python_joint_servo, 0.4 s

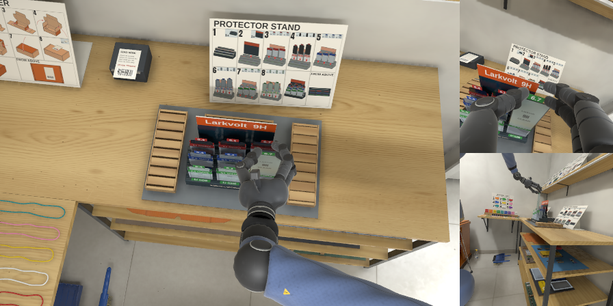R joints 136 29 -117 114 -70 -31 -107, 899 -134 1208, 90 -12 -42, -1 -97 25, 27, tips 0 -25 176, 15 22 178, -15 26 178. Torso joints 535. Base. Camera 518 -47 2200, 36 0 -93, 1 -100 0
arm.servo_j([2.373, 0.498, -2.050, 1.993, -1.223, -0.537, -1.863])
arm.gripper.move(0.027)
arm.move_thumb(0.000, -0.025, 0.176)
arm.move_index(0.015, 0.022, 0.178)
arm.move_middle(-0.015, 0.026, 0.178)
torso.move(0.535)
base.move(0.000, 0.000, 0.000)

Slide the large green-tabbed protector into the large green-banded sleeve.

arm.servo_j([2.362, 0.485, -2.058, 1.997, -1.230, -0.553, -1.854])
arm.gripper.move(0.010)
arm.move_thumb(0.000, -0.020, 0.175)
arm.move_index(0.015, 0.020, 0.177)
arm.move_middle(-0.015, 0.021, 0.177)
